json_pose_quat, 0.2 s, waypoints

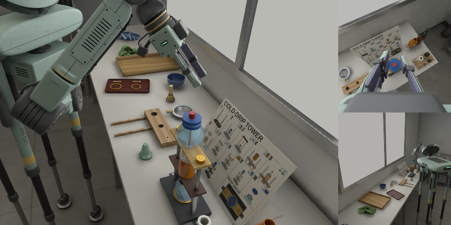R 734 -50 479, 59 16 -79, 25 -97 0, 28. Base. Camera 903 -628 785, -31 76 -57, 92 40 4
{"arm": {"position": [0.734, -0.050, 0.479], "rotation": [0.042, -0.939, -0.119, -0.319], "gripper": 0.028}, "base": [0.000, 0.000, 0.000]}

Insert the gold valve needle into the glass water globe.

{"arm": {"position": [0.734, -0.049, 0.481], "rotation": [0.042, -0.939, -0.118, -0.319]}}
